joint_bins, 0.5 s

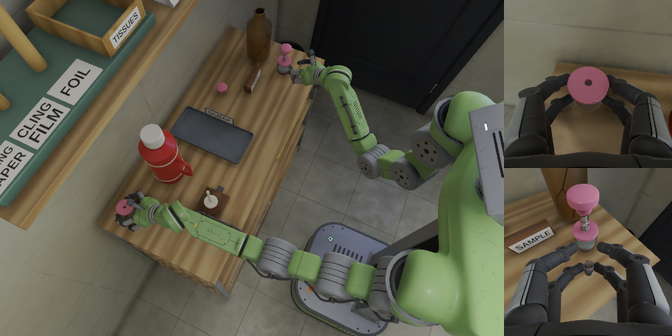R joints 32 -1 26 103 26 -89 116, 563 -497 896, 68 -43 -60, -53 -85 1, 27, tips 18 -21 147, 18 21 146, -18 15 147, -18 -13 147. L joints 3 39 15 44 8 -49 108, 857 252 855, 82 10 -56, 11 -99 0, 47, tips 18 31 146, 18 -31 146, -18 -32 146, -18 32 146. Torso joints 609. Base. Camera 343 388 1954, 17 -37 -91, -90 -43 1

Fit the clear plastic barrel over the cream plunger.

128 128 128 128 128 128 128 54 128 128 128 128 128 128 128 128 128 128 128 128 128 125 133 132 131 120 130 61 128 125 127 128 133 127 128 133 127 128 123 126 128 128 128 128
